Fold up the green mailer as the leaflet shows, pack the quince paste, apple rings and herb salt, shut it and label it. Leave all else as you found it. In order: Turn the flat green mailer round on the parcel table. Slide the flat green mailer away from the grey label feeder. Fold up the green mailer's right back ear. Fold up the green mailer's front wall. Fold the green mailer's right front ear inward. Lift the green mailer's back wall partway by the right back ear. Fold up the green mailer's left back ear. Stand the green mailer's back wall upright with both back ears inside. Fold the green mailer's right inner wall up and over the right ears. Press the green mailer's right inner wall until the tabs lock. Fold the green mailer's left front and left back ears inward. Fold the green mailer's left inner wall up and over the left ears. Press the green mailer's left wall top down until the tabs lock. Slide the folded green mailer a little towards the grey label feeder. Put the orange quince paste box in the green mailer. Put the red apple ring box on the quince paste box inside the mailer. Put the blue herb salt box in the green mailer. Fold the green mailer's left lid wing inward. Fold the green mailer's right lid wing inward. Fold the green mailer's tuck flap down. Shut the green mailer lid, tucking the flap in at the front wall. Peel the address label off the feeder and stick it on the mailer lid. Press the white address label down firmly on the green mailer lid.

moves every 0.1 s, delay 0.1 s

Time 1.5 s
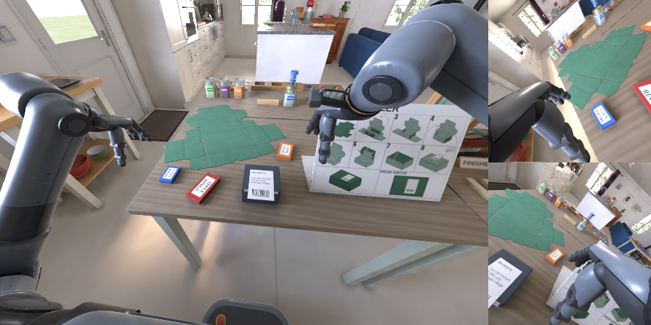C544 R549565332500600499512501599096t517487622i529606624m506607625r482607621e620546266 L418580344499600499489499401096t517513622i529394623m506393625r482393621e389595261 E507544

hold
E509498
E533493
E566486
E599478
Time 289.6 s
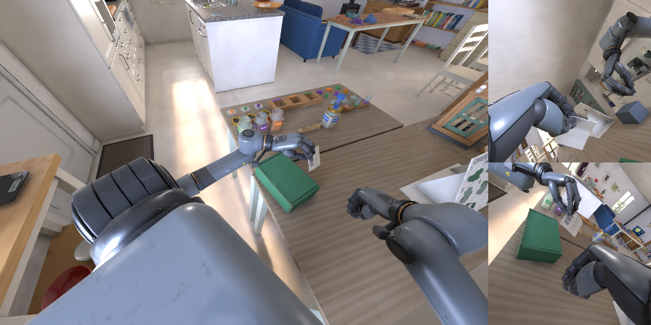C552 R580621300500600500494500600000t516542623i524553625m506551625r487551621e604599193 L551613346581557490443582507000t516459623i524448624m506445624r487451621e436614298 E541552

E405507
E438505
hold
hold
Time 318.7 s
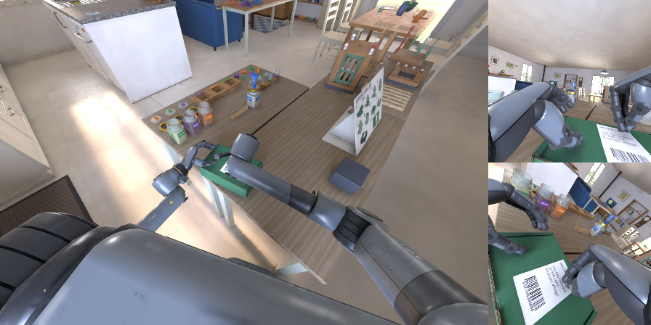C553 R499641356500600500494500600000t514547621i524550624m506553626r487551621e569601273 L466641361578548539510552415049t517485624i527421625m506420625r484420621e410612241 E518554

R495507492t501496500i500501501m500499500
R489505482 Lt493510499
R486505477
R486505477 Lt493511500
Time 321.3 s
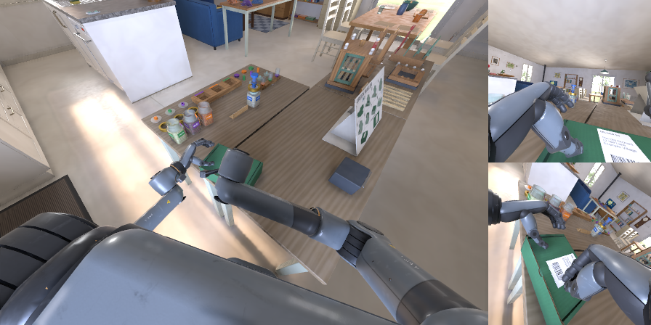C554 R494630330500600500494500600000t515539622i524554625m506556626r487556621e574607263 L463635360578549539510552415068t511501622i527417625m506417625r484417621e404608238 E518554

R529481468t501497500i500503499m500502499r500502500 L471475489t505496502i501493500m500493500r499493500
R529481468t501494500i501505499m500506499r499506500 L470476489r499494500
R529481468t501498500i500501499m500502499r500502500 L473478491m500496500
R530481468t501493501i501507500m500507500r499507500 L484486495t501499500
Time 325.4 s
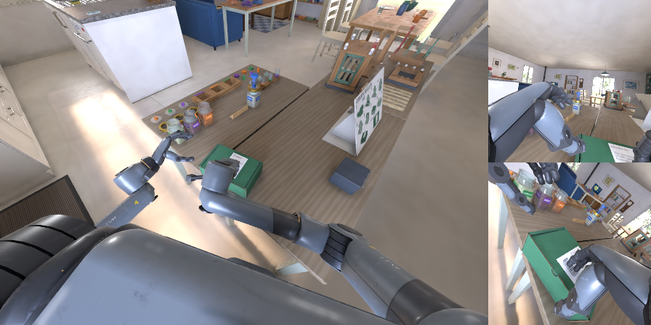C553 R486641331500600500514500599072t517502623i528591625m506591625r483591621e562610264 L448622354578549540510553416073t516498624i528409625m506408625r483409621e395597232 E518554

R503507498
R501508500
R501508500
hold
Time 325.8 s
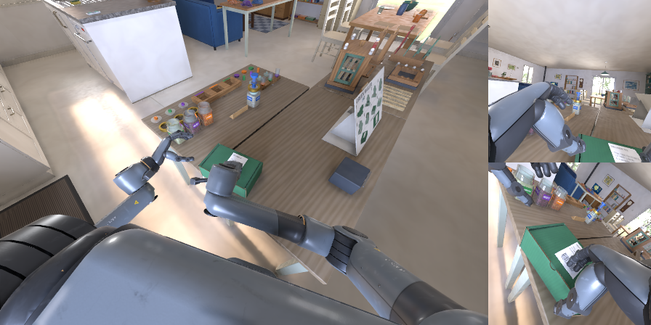C553 R487643330500600500514500599072t517502623i528591625m506591625r483591621e563610263 L448622354578549540510553416073t516498624i528409625m506408625r483409621e395597232 E518554

R500504499
hold
hold
hold
R501494499
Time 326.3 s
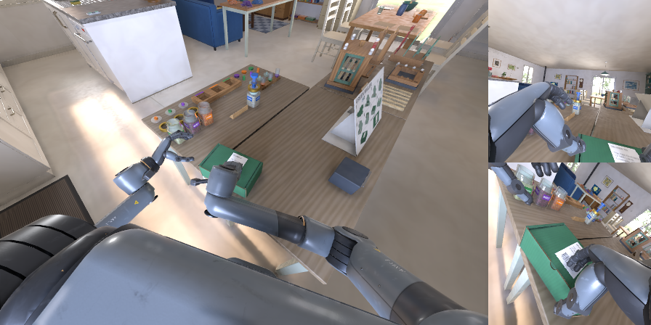C553 R487643330500600501514499599072t517502623i528591625m506591624r483591621e563610263 L448622354578549540510553416073t516498624i528409625m506408625r483409621e395597232 E518554

R503484498
R513476490
R525473479
R533472473e528503487
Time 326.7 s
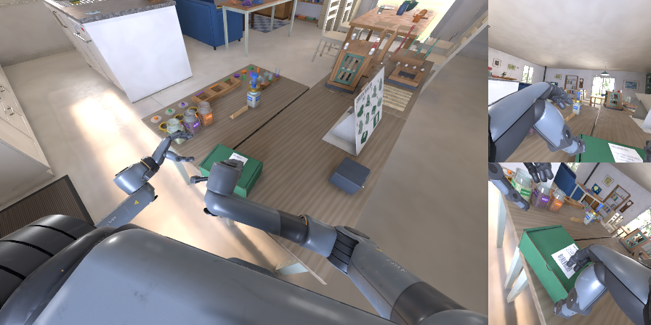C554 R491636326500600500514500599072t517502623i528591625m506592625r483591621e568610261 L448622354578549539510553415073t516498624i528409625m506408625r483409621e395597231 E518554

R534472472e528501487
R533473473e526501486
R533473473e524501485
R533473472e522500484
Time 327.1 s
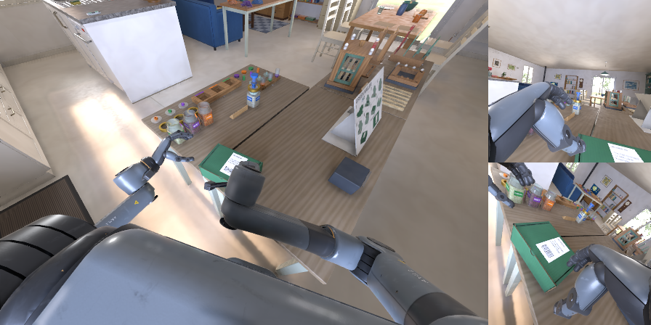C553 R505624315500600500514500599072t517502623i528591625m506591625r483591621e579611255 L448622354578549540510553416073t516498624i528409625m506408625r483409621e395597232 E518554

R531474474e520499485
R520484483
hold
R501500500
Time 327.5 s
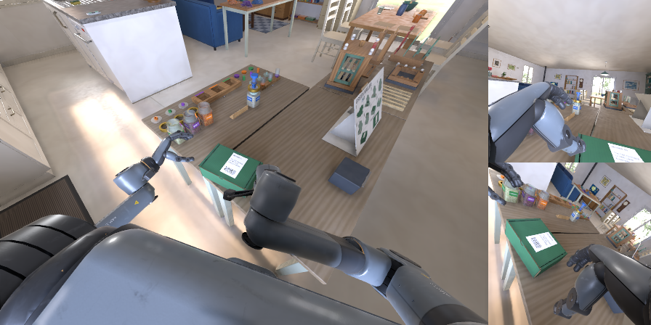C553 R515616306500600500514500599072t517502623i528591625m506591625r483591621e585611251 L448622354578549540510553416073t516498624i528409625m506408625r483409621e395597232 E518554

hold
hold
hold
hold
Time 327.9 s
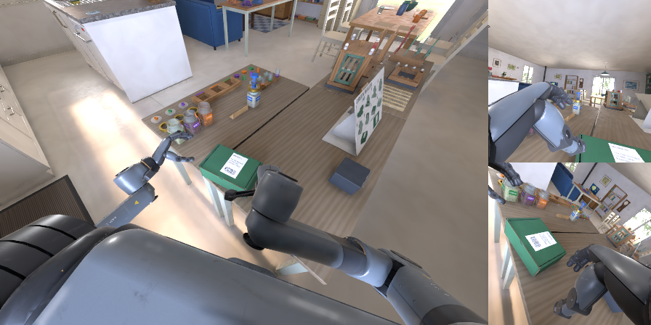C553 R516616306500600500514500599072t517502623i528591625m506591625r483591621e585611250 L448622354578549540510553416073t516498624i528409625m506408625r483409621e395597232 E518554

hold
hold
hold
hold
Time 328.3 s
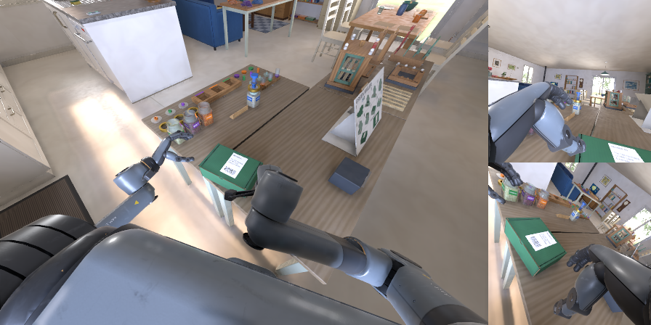C553 R516616306500600500514500599072t517502623i528591625m506591625r483591621e585611250 L448622354578549540510553416073t516498624i528409625m506408625r483409621e395597232 E518554

hold
hold
hold
hold
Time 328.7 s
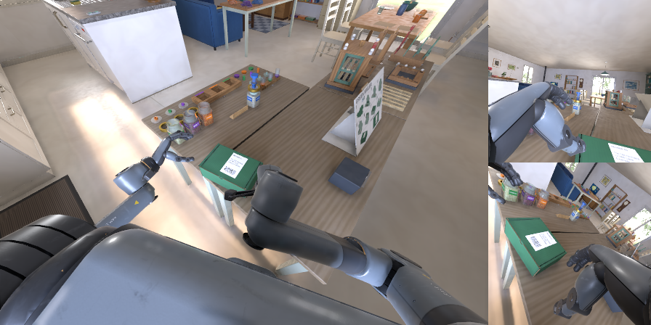C553 R516616306500600500514500599072t517502623i528591625m506591625r483591621e585611250 L448622354578549540510553416073t516498624i528409625m506408625r483409621e395597232 E518554

hold
hold
hold
hold
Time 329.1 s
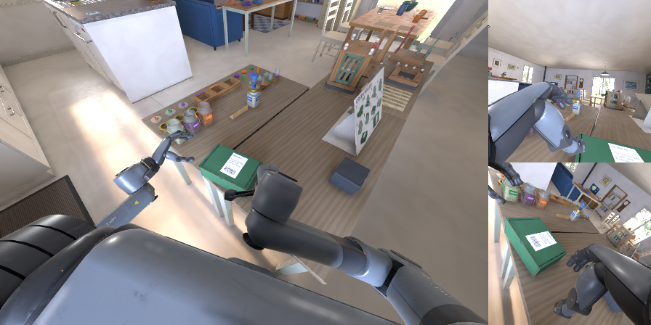C553 R516616306500600500514500599072t517502623i528591625m506591625r483591621e585611250 L448622354578549540510553416073t516498624i528409625m506408625r483409621e395597232 E518554

done
